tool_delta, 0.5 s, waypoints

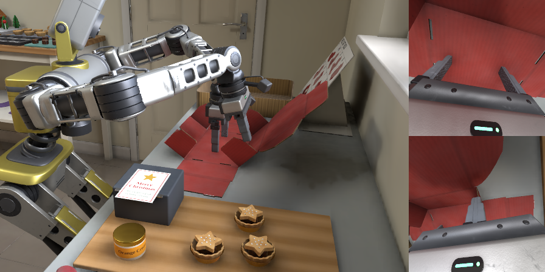R 119 383 878, 31 95 0, -26 9 -96, 0. L 59 465 1031, 1 100 0, -28 0 -96, 107. Base. Camera 480, 1 40 92, 100 -2 0

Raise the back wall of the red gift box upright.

R455499505504499501501 L500499513500499500501 B500500500
